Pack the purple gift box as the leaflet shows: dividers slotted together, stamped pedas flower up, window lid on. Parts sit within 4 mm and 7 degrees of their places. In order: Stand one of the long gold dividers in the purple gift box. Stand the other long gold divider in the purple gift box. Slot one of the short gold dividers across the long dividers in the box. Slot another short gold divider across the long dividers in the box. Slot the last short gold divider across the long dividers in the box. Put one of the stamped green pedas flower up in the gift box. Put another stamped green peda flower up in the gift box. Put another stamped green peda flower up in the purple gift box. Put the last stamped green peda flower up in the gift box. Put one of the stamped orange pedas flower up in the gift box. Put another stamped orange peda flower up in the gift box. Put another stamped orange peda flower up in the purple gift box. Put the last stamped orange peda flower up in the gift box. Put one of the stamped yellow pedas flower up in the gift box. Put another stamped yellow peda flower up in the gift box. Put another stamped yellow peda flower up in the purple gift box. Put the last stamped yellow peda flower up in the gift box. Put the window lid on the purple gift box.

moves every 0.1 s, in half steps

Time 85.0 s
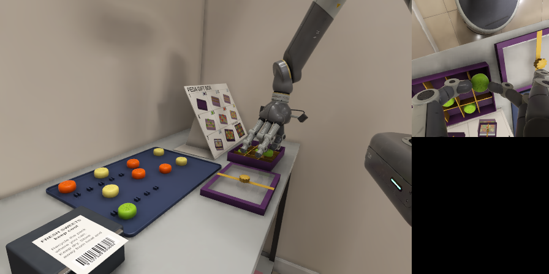C517 R560566442489599490429485431030t500472658i530616665m500525660r470611668e589420391

hold
hold
R498506501502496499500
R498514501500492500500
R497522502500492500500
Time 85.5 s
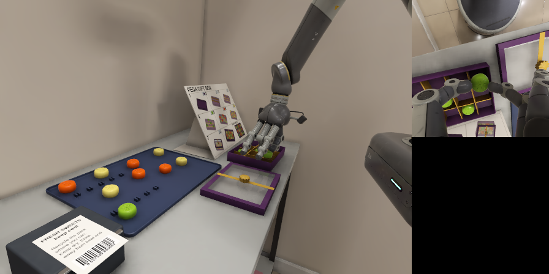C517 R559568442490599489431485429030t500472658i530616665m500525660r470611668e588421392

R499526503500494500500
R500526500
R499522498m500498499
R500514500t500501500m500499500
R500506500t500499500m500501500
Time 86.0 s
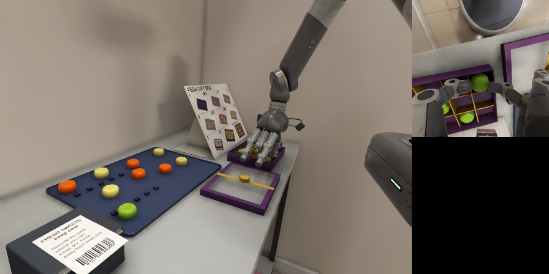C517 R559574442490599489433485427030t500472658i530616665m500525660r470611668e588425397

Rt500497500m500502500
Rt500498500i500501500m500503500r500501499
Ri500504496r500507495
Ri500506495r500510492
R499496498i500505496r500511492
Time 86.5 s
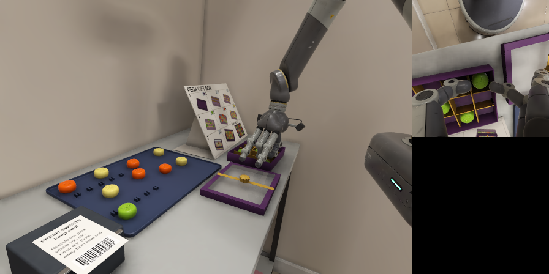C517 R559574442490599489433485427035t500470658i530618663m500528660r470618663e588425397

R489478491500508500500i500509493r500508494
R477460479502516499500t500498500i500505495m500503500r500505496
R461462466502526499500r500502498
R448474458501534497500t500498500i500503497
R444486455501536497500i500503497
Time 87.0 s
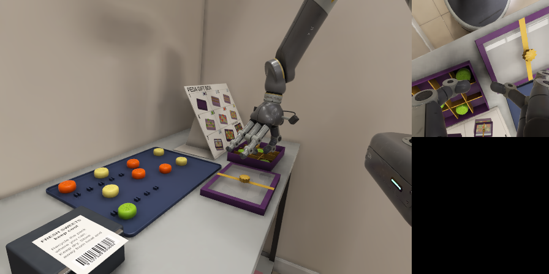C517 R550566434489599493418487444039t500468657i530620661m500530660r470622660e583419387

R444492455500536500500i500503497r500503497
R446496454500536500500i500503497r500504496
R446500454501536497500i500503497
R443500454501536497500i500503497
R443498454500536500500i500503497
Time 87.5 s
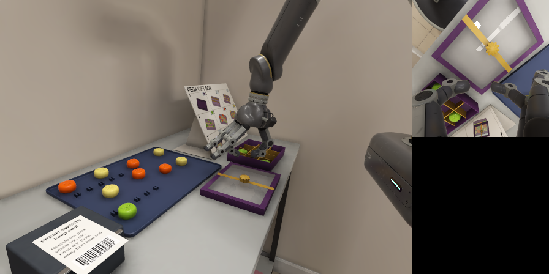C517 R534565422489599497404489476040t500468657i530617663m500531660r470622660e574416378

R446500454500536500500i500503497r500505496
R444500455501536497500
R443500454501536497500r500503497
R443500454500536500500i500506495
R446500454500538500500i500506495r500499500
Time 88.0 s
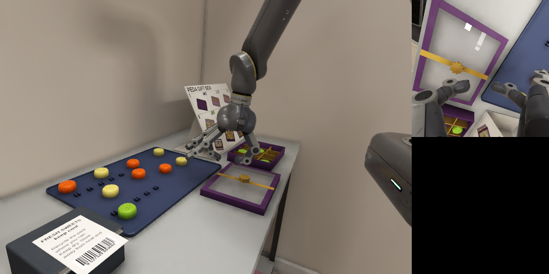C517 R519565409490599501401490512040t500468658i530617664m500531660r470625656e563415367

R443500454499538498500
R443500454499536498500i500505496
R443500454499536498500i500505496r500501500
R446498454499536498500i500505496r500500501
R444498455499536498500i500504496r500500501
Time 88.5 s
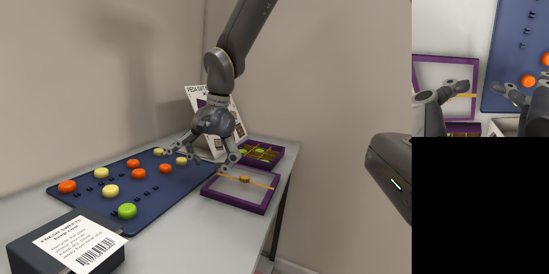C517 R503565397493600503412492546040t500468658i530623659m500531660r470625656e552417355

R443500454499536498500e459514445
R443502454499536498500i500503497e461516444
R443500454500536500500i500505496
R444500455500536500500
R444500455499536498500i500503497
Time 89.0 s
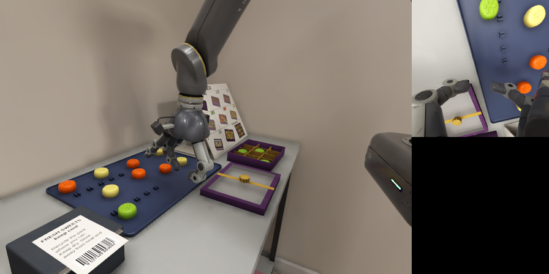C517 R487565384495600505433494574040t500468658i530625657m500531660r470623658e542422341

R444500455499536498500
R444500455499536498500
R444500455500536500500r500502498
R444502455498536501500
R444502455498536501500
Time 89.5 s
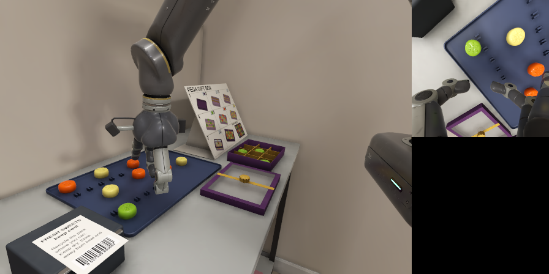C517 R472566372498600504464495593040t500468658i530625656m500531660r470623659e534429329

R445506457497536499500
R447510456497534499500
R455518465500528500500
R468522473500520500500
R484516487498512501500
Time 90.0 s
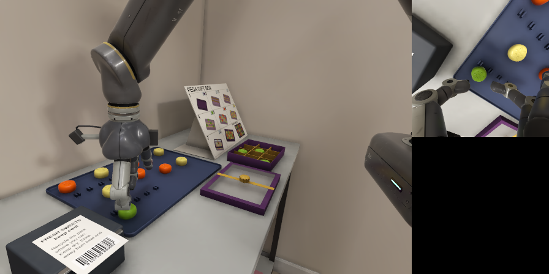C517 R460570362501600504490496599040t500468658i530625656m500531660r470623659e526438320

R495506496
hold
hold
R498516501501496502500t500501500m500499499r500502498
R498532501501494502500t500503500i500497503m500496499r500500499
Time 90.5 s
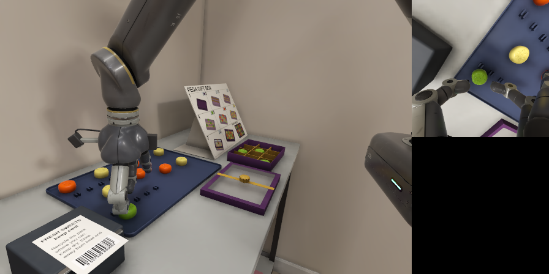C517 R460572362499600504489496599039t500468658i530625656m500530660r470622659e525440320

R500536500500494500500t500504500i500500501m500497500r500502498
R500530500t500505500m500495500
R500518500m500496500
Rt500498500m500495500
R500500500t500498500m500499500
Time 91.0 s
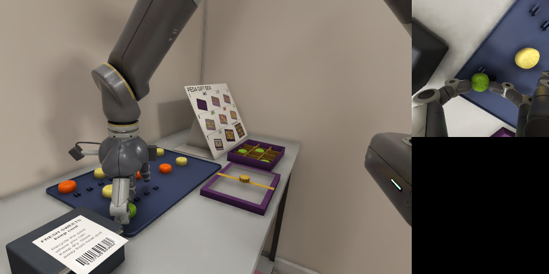C517 R460578362499600504487496599031t500471658i530624658m500525660r470622660e523443321

R500502500t500501499i500499501m500497499r500501499
Rt500503499i500495504r500497502
Rt500504499i500493506m500496499r500495504
R501496502i500492506r500495504
R507474507i500492506r500498502
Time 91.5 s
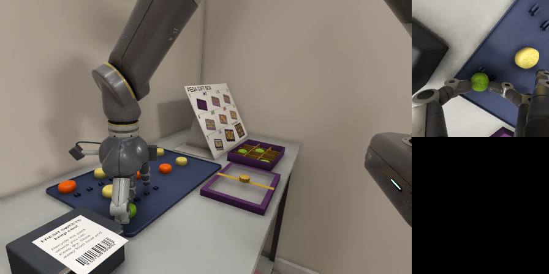C517 R460577363499600503487496599030t500471658i530616664m500525660r470613667e523443321

R518448517500502500500i500493505
R541442537500504500500i500493505
R563452559503506501500i500495503
R574470573502508499500m500497499r500501499
R577482574502508499500
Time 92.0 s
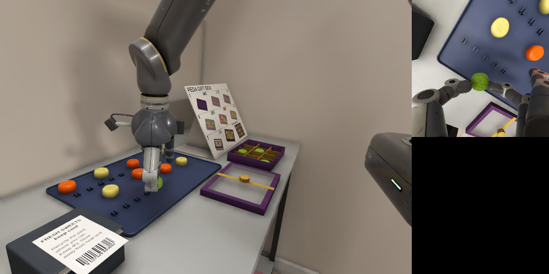C517 R475565377499600505492495600030t500472658i530608670m500525660r470613666e532431326

R578492575502508499500
R578496575502508499500t500502499r500499501
R578498575503508498500i500501499r500498501e515484531
R578498575503508498500r500499500e514486532
R578500575502508499500i500502499r500502499e515488538
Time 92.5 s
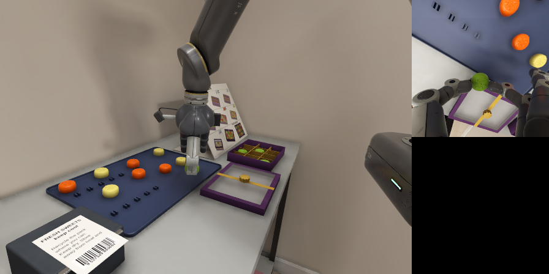C517 R496564397500600507499493600030t500472658i530608669m500525660r470612667e538425336

R579500577503508501500r500498501
R578498575504508499500
R578498575503508498500r500498501
R578500575502508499500r500499500
R578500575502510499500
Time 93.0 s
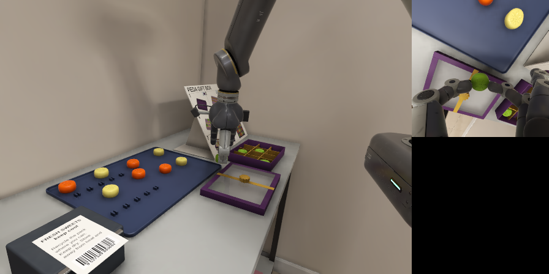C517 R518564418500600509507491599030t500472658i530610668m500525660r470610668e543422349

R578498575503508501500
R578498575504508499500
R578500575503508498500
R578500575502508499500
R578500575502508499500
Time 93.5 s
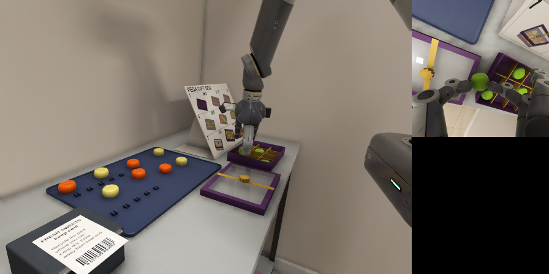C517 R540564439501599511515489598030t500472658i530610668m500525660r470610668e548422363

R578498575503508501500
R577498574504508499500
R578498575504508499500
R580500574502508499500
R578500575502508499500
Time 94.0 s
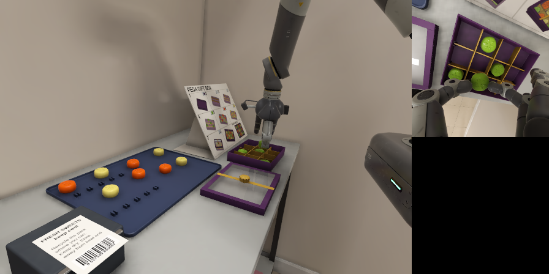C517 R562564460503599512522488597030t500472658i530610668m500525660r470610668e555426379

R578502575504508499500
R576504572504508499500
R564510561503506498500
R547512546502506499500e510524537
R523508523e503514519
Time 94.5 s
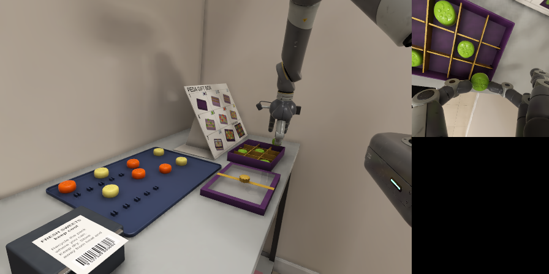C517 R580566476504599513528486595030t500472658i530610668m500525660r470610668e560433393

R507502507503500501500e501504504
hold
hold
hold
hold
R502514499500504500500
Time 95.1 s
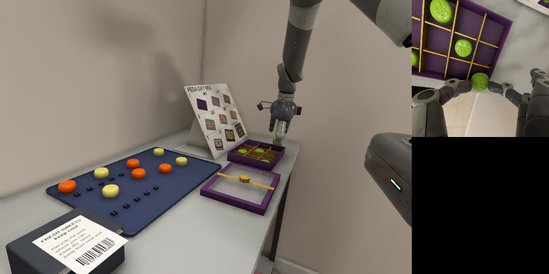C517 R580566476504599514528485595030t500472658i530610668m500525660r470610668e560433393

R502530499500508500500
R500536500500508500500
R500532500t500501500
R502518499m500499500
R502508499t500499500m500501500
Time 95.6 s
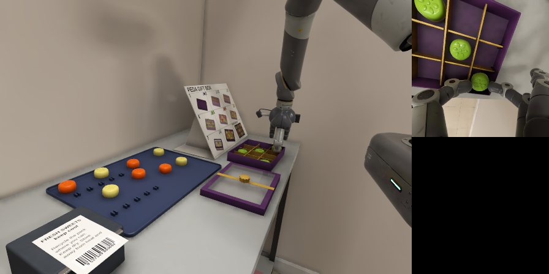C517 R580574476505599514532485594030t500471658i530610668m500525660r470610668e559437397

Rt500498500m500503500
Ri500502499r500502499
Rt500499500i500508494r500508495
Ri500510492r500510493
R497496499i500510492r500510492
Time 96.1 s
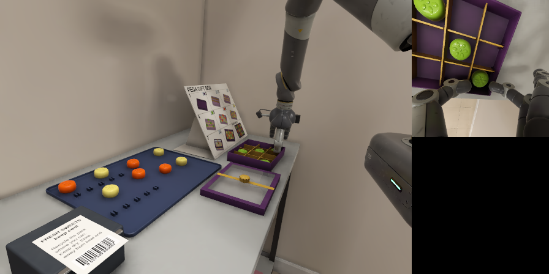C517 R580574476505599514532485594034t500470658i530616664m500527660r470616664e559437397

R488478489500504500500i500508494r500507494
R475460473499508498500t500497500i500505496m500503500r500505496
R455460453497516499500
R437472436497522502500i500501499r500502499
R428486427497524502500
